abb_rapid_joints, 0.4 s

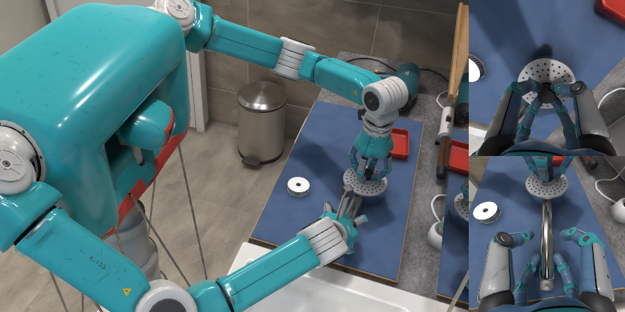R joints 52 12 -48 70 76 -53 95, 508 93 48, 9 77 -64, 64 -53 -55, 46, tips 0 -36 123, 35 0 123, 0 24 125, -24 0 125. L joints 54 38 -40 80 -118 102 112, 529 256 72, 0 0 -100, 30 95 0, 21, tips 0 17 122, 17 0 122, 0 -18 122, -17 0 122. Torso joints 489. Base. Camera 544 -600 832, -28 70 -66, 93 36 -2
T_ROB_R: MoveAbsJ [52.2,12.2,-47.7,69.5,76.0,-52.9,94.9], vmax, fine, tool0;
T_ROB_R: g_MoveTo 45.9;
T_ROB_R: Set_thumb [0.0,-35.5,123.4];
T_ROB_R: Set_index [35.1,0.0,123.0];
T_ROB_R: Set_middle [0.0,23.8,125.2];
T_ROB_R: Set_ring [-24.2,0.0,125.2];
T_ROB_L: MoveAbsJ [54.3,38.4,-39.9,80.5,-118.2,101.9,111.9], vmax, fine, tool0;
T_ROB_L: g_MoveTo 21.3;
T_ROB_L: Set_thumb [0.0,16.9,121.9];
T_ROB_L: Set_index [17.4,0.0,121.8];
T_ROB_L: Set_middle [0.0,-17.7,121.9];
T_ROB_L: Set_ring [-17.3,0.0,121.7];
Set_torso [488.8];
Set_base [0.0,0.0,0.0];

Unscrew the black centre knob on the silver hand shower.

T_ROB_R: MoveAbsJ [52.2,12.2,-47.7,69.6,76.0,-52.9,95.0], vmax, fine, tool0;
T_ROB_R: g_MoveTo 31.1;
T_ROB_R: Set_thumb [0.0,-35.7,123.4];
T_ROB_R: Set_index [35.6,0.0,123.6];
T_ROB_R: Set_middle [0.0,15.8,122.6];
T_ROB_R: Set_ring [-15.8,0.0,122.7];
T_ROB_L: MoveAbsJ [51.8,35.3,-34.0,80.5,-123.3,105.6,157.5], vmax, fine, tool0;
T_ROB_L: g_MoveTo 6.3;
T_ROB_L: Set_thumb [0.0,-2.6,110.0];
T_ROB_L: Set_index [-10.1,0.0,104.1];
T_ROB_L: Set_middle [0.0,9.9,104.0];
T_ROB_L: Set_ring [9.7,0.0,104.0];
